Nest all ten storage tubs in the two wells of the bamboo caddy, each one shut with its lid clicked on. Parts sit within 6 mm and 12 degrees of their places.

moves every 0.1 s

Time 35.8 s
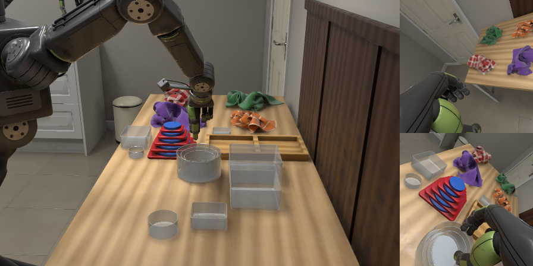C521 R499611540502600499496501600036t515521624i524572625m507573626r490540566l479539560e469509474 L381535663500600500422500438055t515488624i521418626m504418625r488417622l473416609e304536650

R499451499e479473494
R499456499e483481491
R500470499e489490492
R501485499
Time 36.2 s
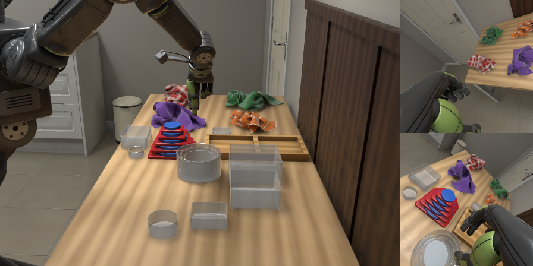C521 R498592540502600500496500600036t515521624i524572625m507573626r490540566l479539560e461500470 L381535663500600500422500438055t515488624i521418626m504418625r488417622l473416609e304536650

R500496499
hold
R499499499
hold
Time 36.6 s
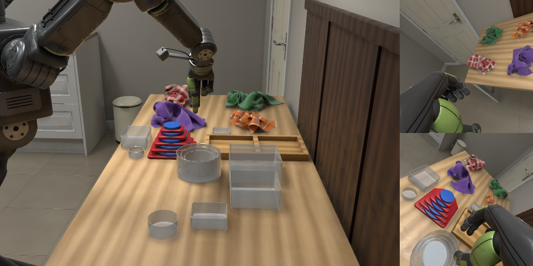C521 R499590540502600499496501600036t515521624i524572625m507573626r490540566l479539560e461500470 L381535663500600500422500438055t515488624i521418626m504418625r488417622l473416609e304536650

hold
hold
hold
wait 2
R501498498501500500500
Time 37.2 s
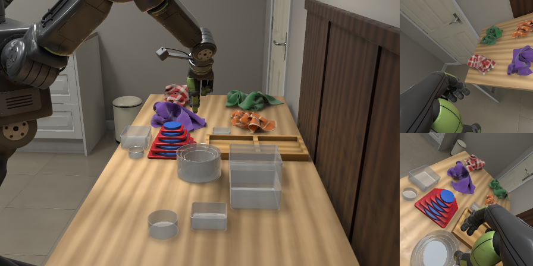C521 R499590540502600499496501600036t515521624i524572625m507573626r490540566l479539560e461500470 L381535663500600500422500438055t515488624i521418626m504418625r488417622l473416609e304536650

R503495496503501499500
R506492494505503498500
R509490492506504498500e496502486
R512487491508505497500e495503484
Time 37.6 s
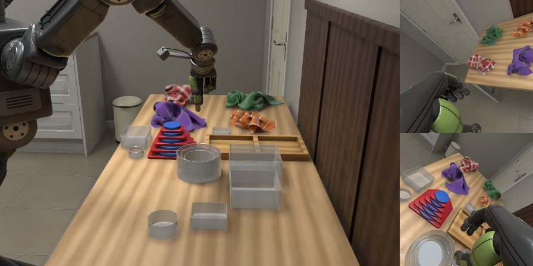C521 R501587538504600506500494600036t515521624i524572625m507573626r490540566l479539560e459501465 L381535663500600500422500438055t515488624i521418626m504418625r488417622l473416609e304536650

R514486490510507497500e493506478
R515485488512508497500e493509474
R517484486513508496500e492512472
R518483485514509495500e491516470
